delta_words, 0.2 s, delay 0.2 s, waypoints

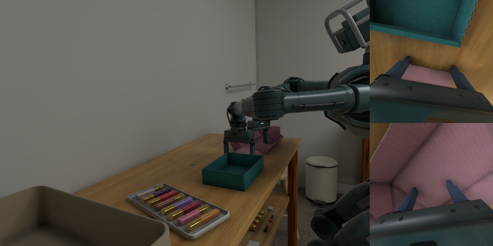R 356 319 1217, -1 100 1, -91 0 -42, 73. L 207 321 996, 0 100 -1, -82 0 57, 100. Base. Camera 1113, -1 15 99, 100 7 0

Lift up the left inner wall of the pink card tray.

R right 2 down 17 tipnear 1 close 1 L right 4 up 10 away 8 ccw 1 tipright 1 open 1 B500500500
